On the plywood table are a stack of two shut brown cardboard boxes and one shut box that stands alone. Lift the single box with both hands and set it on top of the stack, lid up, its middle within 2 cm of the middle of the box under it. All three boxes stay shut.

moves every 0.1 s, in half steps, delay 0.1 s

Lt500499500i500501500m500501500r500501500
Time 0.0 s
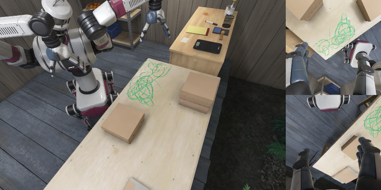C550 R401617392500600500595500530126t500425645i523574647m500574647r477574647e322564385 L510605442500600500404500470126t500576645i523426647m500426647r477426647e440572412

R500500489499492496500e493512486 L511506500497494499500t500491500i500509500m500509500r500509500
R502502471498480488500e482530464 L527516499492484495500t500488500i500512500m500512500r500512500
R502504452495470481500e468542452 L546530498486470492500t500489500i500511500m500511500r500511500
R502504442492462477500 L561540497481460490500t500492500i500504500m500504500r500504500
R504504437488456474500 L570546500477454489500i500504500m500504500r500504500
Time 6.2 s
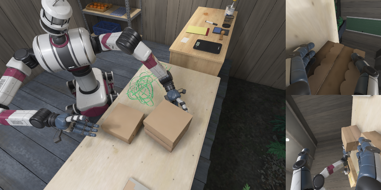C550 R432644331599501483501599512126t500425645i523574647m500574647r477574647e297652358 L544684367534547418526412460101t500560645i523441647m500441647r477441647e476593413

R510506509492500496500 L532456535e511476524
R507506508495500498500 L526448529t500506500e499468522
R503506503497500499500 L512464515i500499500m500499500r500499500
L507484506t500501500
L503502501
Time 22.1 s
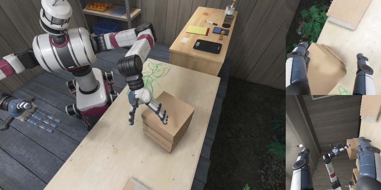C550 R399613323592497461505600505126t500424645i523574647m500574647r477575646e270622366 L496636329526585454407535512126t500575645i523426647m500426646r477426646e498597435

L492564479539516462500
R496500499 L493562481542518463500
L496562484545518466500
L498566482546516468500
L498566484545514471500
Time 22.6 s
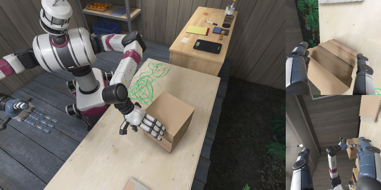C550 R397613323592498461505600505126t500424645i523574647m500574647r477575646e267621368 L495652325549585482426552543126t500575645i523426647m500426646r477426646e483599416

L499564485546514475500
L498554488540512481500
L497542491531510485500
L499524496518506491500
hold
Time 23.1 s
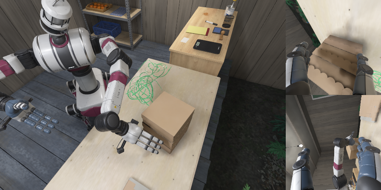C550 R397613323592498461505600505126t500424645i523574647m500574647r477575646e267621368 L495666322564577504441545568126t500575645i523426647m500426646r477426646e464611399

hold
L502500499
hold
R502502499 L499502498
R503516497501500502500e502510493 L499520498e493494494
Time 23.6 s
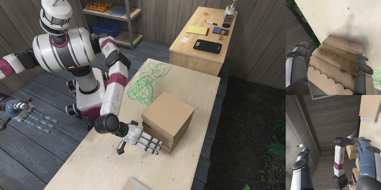C550 R397613323592498461505600505126t500424645i523574647m500574647r477575646e267621368 L495667322564577505442544568126t500575645i523426647m500426646r477426646e462612398

R502540493503500501500e501534485 L499544496503500501500e486486484
R501558491504500501500e498558477 L499560496504500501500e482484479
R502558493e495564476 L501558497e477480479
R501540502e497558480 L501538502e466476483
R497524510497500499500e494548485 L499520504e457476486
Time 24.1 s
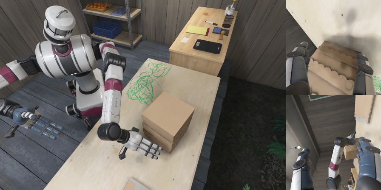C550 R398625321592500461504600508126t500424645i523574647m500574647r477575646e267632364 L495680321564577506442543569126t500575645i523426647m500426646r477426646e458610394

R496512508496500499500e496534489 L499506503496500499500e448476491
R498498507e498514494 L501494502e452478496
R498490507497500499500e499502498 L501486502e471490502
Le493500498
hold
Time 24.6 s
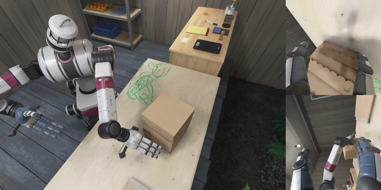C550 R397626323592498461505600505126t500424645i523574647m500574647r477575646e266639361 L495680322564576504442545568126t500575645i523426647m500426646r477426646e447604392

R501504497
L503504503
L509518512
L516530520500498500500
L519530523
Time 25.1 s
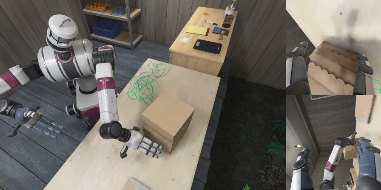C550 R397627323592498461505600505126t500424645i523574647m500574647r477575646e266639361 L496683323564577505442544568126t500575645i523426647m500426646r477426646e448605392

L518522521
L516512520
L521506522
L535502532500498500500
L548502544501494502500
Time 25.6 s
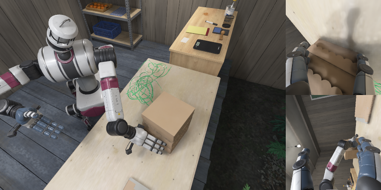C550 R397627323592498461505600505126t500424645i523574647m500574647r477575646e266639361 L502687329564576505442545568126t500575645i523426647m500426646r477426646e450603393

L560500553501492502500
L566500557500492500500
L568500558500492500500
L568500558500492500500e539484526
L569500560500492500500e541484530
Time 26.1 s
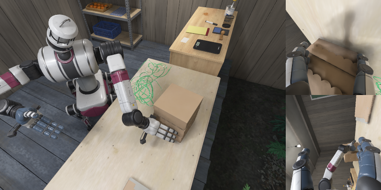C550 R397627323592498461505600505126t500424645i523574647m500574647r477575646e266639361 L518687344563577509437544564126t500575645i523426647m500426646r477426646e458597399

L569500560502494499500e537488527
L566502559502494499500e525490521
L568500558500492500500e507494508
L569500560500492500500e498498501
L568498558500492500500e505500502
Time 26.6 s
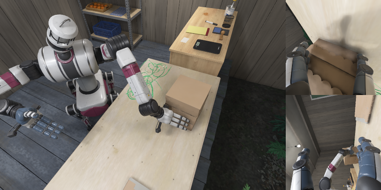C550 R397627323592498461505600505126t500424645i523574647m500574647r477575646e266639361 L536687359562577513433544559126t500575645i523426647m500426646r477426646e465594405

L568500558500492500500e518502508
L569500560499492498500e526502514
L567500561501492497500e534504517
L566500557502494499500e532504518
L560500553500494500500
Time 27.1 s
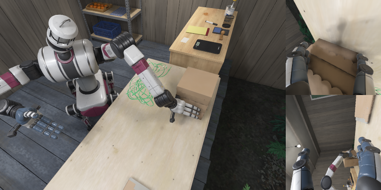C550 R397627323592498461505600505126t500424645i523574647m500574647r477575646e266639361 L554687375562577518429544555126t500575645i523426647m500426646r477426646e471595408

L545498537500494500500
L514490497
L483476459
L467452438
L464436432e468494482
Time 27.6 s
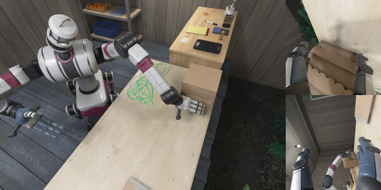C550 R397627323592498461505600506126t500424645i523574647m500574647r477575646e266639361 L559683376561577520427544552126t500575645i523426647m500426646r477426646e475596409

L466428431e464494483
L468430435
L472440446
L479456461
L490478478
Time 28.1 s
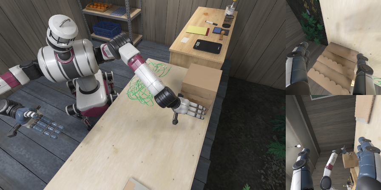C550 R397627323592498461505600505126t500424645i523574647m500574647r477575646e266639361 L551666360561577520427544552126t500575645i523426647m500426646r477426646e467595406

hold
hold
L500500500
hold
hold
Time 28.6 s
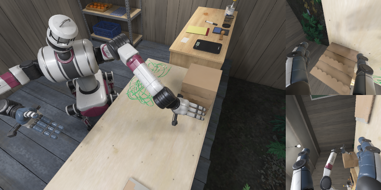C550 R397627323592498461505600505126t500424645i523574647m500574647r477575646e266639361 L550664358561577520427544552126t500575645i523426647m500426646r477426646e467595405

hold
hold
hold
hold
hold
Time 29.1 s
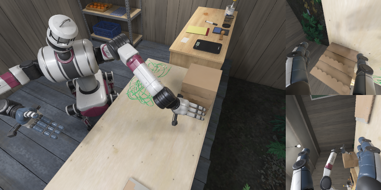C550 R397627323592498461505600505126t500424645i523574647m500574647r477575646e266639361 L550665358561577520427544552126t500575645i523426647m500426646r477426646e467595405

done
